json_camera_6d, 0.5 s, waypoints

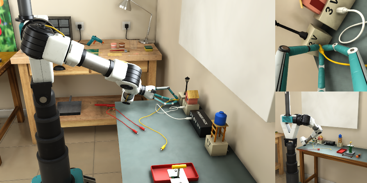R 228 50 1531, 94 27 21, -33 87 37, 5, tips 0 -11 197, 6 5 198, -6 5 198. Camera 703, 1 -91 -41
{"arm": {"position": [0.228, 0.050, 1.531], "rotation": [0.087, 0.417, -0.905, -0.333, 0.868, 0.368], "gripper": 0.005, "thumb": [0.000, -0.011, 0.197], "index": [0.006, 0.005, 0.198], "middle": [-0.006, 0.005, 0.198]}}

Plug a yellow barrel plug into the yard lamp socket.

{"arm": {"position": [0.245, 0.052, 1.530], "rotation": [0.084, 0.417, -0.905, -0.331, 0.868, 0.370], "gripper": 0.032, "thumb": [0.000, 0.011, 0.189], "index": [-0.023, -0.013, 0.182], "middle": [0.025, -0.014, 0.181]}}
